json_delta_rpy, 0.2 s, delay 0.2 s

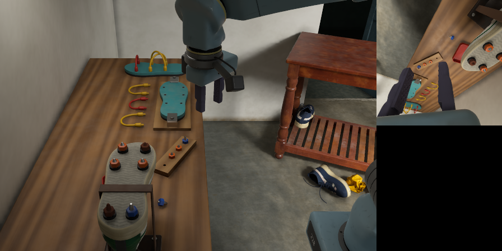R 462 -71 306, 0 0 -100, 70 71 0, 40. Camera 491 570 681, 0 -83 -55, -100 0 1

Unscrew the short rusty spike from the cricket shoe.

{"arm": {"position": {"x": 14.3, "y": -4.6, "z": -8.5}, "rotation": {"roll": 0.0, "pitch": 0.1, "yaw": -19.4}, "grip": 0.35}}
